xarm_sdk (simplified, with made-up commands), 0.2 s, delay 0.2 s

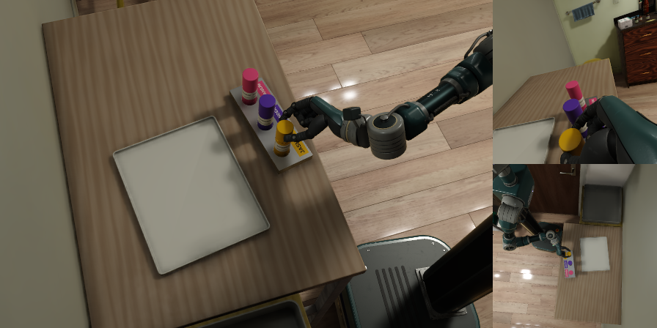R 414 -269 935, 82 0 -57, 0 -100 0, 19, tips 15 23 124, 15 71 125, 6 44 65, -10 42 58, -22 41 52. Camera 615 297 1896, -9 -45 -89, -99 16 2
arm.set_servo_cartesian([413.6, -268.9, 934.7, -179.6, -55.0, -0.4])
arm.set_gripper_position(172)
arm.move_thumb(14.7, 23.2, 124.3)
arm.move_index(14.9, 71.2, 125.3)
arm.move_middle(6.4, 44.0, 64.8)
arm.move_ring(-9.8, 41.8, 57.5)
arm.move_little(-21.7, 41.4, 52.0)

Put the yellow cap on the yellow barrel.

arm.set_servo_cartesian([413.7, -268.9, 934.8, -179.6, -55.0, -0.4])
arm.set_gripper_position(230)
arm.move_thumb(14.5, 18.4, 124.5)
arm.move_index(14.8, 76.2, 125.4)
arm.move_middle(6.3, 44.0, 64.7)
arm.move_ring(-9.9, 41.8, 57.5)
arm.move_little(-21.2, 41.0, 52.2)
